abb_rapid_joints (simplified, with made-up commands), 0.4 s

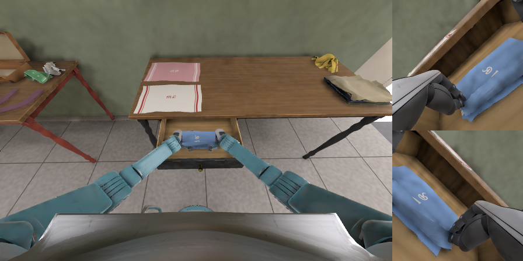R joints 29 11 -46 59 -10 -37 53, 543 -135 693, 12 0 -99, 99 3 12, 0, tips 15 31 124, 21 44 124, 4 43 123. L joints 29 6 -46 57 -16 -41 60, 537 100 694, 12 0 -99, -99 -3 -12, 0, tips 14 -43 123, 22 -47 125, 5 -44 123. Torso joints 355. Base. Head 0 55. Camera 124 0 1400, 57 0 -82, 0 -100 0
T_ROB_R: MoveAbsJ [29.4,11.0,-45.7,58.8,-10.0,-37.0,52.9], v10, fine, tool0;
T_ROB_R: g_MoveTo 0.0;
T_ROB_R: Set_thumb [15.1,31.0,123.6];
T_ROB_R: Set_index [20.9,44.5,123.6];
T_ROB_R: Set_middle [4.0,42.8,123.2];
T_ROB_L: MoveAbsJ [29.5,6.0,-46.4,57.2,-16.4,-41.5,59.8], v10, fine, tool0;
T_ROB_L: g_MoveTo 0.0;
T_ROB_L: Set_thumb [13.6,-42.7,122.9];
T_ROB_L: Set_index [22.1,-47.3,124.7];
T_ROB_L: Set_middle [4.7,-43.5,122.8];
Set_torso [355.0];
Set_base [0.0,0.0,0.0];
Set_head [-0.1,55.0];

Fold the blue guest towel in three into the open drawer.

T_ROB_R: MoveAbsJ [30.4,11.9,-48.3,58.7,-5.8,-38.6,52.5], v30, fine, tool0;
T_ROB_R: Set_thumb [19.4,67.2,106.6];
T_ROB_R: Set_index [17.8,22.5,110.8];
T_ROB_R: Set_middle [5.8,34.1,117.7];
T_ROB_L: MoveAbsJ [29.2,6.0,-46.6,57.2,-13.7,-42.6,57.9], v40, fine, tool0;
T_ROB_L: Set_thumb [19.3,-74.0,104.7];
T_ROB_L: Set_index [17.0,-22.7,110.5];
T_ROB_L: Set_middle [5.1,-35.1,117.6];
Set_base [-0.1,-0.1,0.0];
